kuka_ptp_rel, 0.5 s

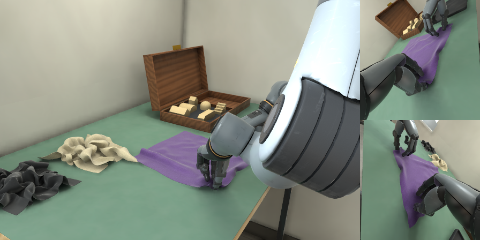R joints -29 39 -33 124 23 -37 -12, 320 -146 798, 5 6 -100, 71 70 8, 21, tips 17 29 123, 25 66 125, 6 66 125, -13 40 66. L joints -3 54 -65 119 -8 -31 40, 325 80 798, 5 -6 -100, -70 71 -8, 19, tips 17 -30 123, 25 -65 125, 6 -65 124, -13 -40 67. Torso joints 760. Base. Camera 43 745 1224, 48 -81 -34, -85 -52 4

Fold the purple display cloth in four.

R: PTP_REL {A1 0.06, A2 0.05, A3 0.02, A4 -0.03, A5 0.12, A6 0.00, A7 0.00}
R: GRIP(27.9)
R: SET_thumb({thumb_x 0.2, thumb_y -2.2, thumb_z 0.3})
L: PTP_REL {A1 2.23, A2 -0.47, A3 -1.20, A4 0.16, A5 2.26, A6 -2.40, A7 -0.58}
L: GRIP(3.7)
L: SET_thumb({thumb_x -0.3, thumb_y -5.8, thumb_z 0.0})
L: SET_index({index_x -0.5, index_y 6.8, index_z 0.1})
L: SET_middle({middle_x 0.0, middle_y 7.4, middle_z 0.1})
